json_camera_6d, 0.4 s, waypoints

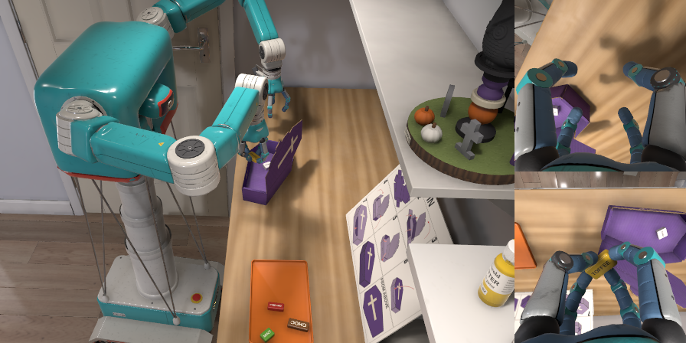R -11 -44 1249, 1 72 70, 73 -48 48, 15, tips 0 -13 123, 22 0 123, 0 16 123, -23 0 123. L 49 -220 1581, 1 75 66, 12 -66 74, 70, tips 0 42 123, 41 0 124, 0 -42 123, -42 0 123. Base. Camera 998, 1 -75 -66
{"right": {"position": [-0.011, -0.044, 1.249], "rotation": [-0.679, -0.505, 0.533, 0.734, -0.480, 0.481], "gripper": 0.015, "thumb": [0.000, -0.013, 0.123], "index": [0.022, 0.000, 0.123], "middle": [0.000, 0.016, 0.123], "ring": [-0.023, 0.000, 0.123]}, "left": {"position": [0.049, -0.220, 1.581], "rotation": [-0.993, -0.072, 0.096, 0.120, -0.657, 0.744], "gripper": 0.070, "thumb": [0.000, 0.042, 0.123], "index": [0.041, 0.000, 0.124], "middle": [0.000, -0.042, 0.123], "ring": [-0.042, 0.000, 0.123]}, "base": [0.000, 0.000, 0.000]}

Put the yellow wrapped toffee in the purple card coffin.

{"right": {"position": [-0.035, -0.069, 1.321], "rotation": [-0.581, -0.576, 0.576, 0.814, -0.424, 0.397], "gripper": 0.000, "thumb": [0.000, -0.004, 0.118], "index": [0.009, 0.000, 0.118], "middle": [0.000, 0.004, 0.117], "ring": [-0.011, 0.000, 0.118]}, "left": {"position": [0.050, -0.220, 1.581], "rotation": [-0.993, -0.071, 0.098, 0.120, -0.656, 0.745], "gripper": 0.069, "thumb": [0.000, 0.042, 0.124], "index": [0.041, 0.000, 0.124], "middle": [0.000, -0.041, 0.124], "ring": [-0.042, 0.000, 0.123]}, "base": [-0.001, 0.000, 0.000]}
